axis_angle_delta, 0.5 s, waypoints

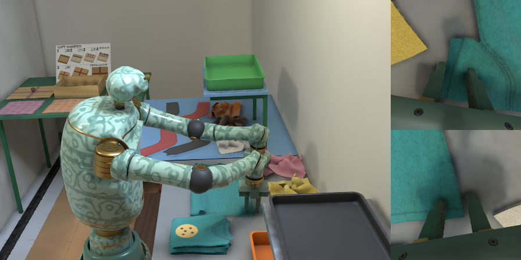R 594 -108 14, -6 2 -100, 100 -1 -6, 30. L 643 150 15, -5 3 -100, -86 51 5, 30. Base. Camera 414 -1637 1027, -1 92 -40, 100 0 -5

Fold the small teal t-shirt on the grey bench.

right position: -0.3 0.0 -0.3; rotation: 0.26 -0.89 -0.38 0.1; gripper: 1.4
left position: -0.3 0.2 -0.3; rotation: 0.03 0.96 0.29 0.5; gripper: 1.5
base: 0.0 0.0 0.0
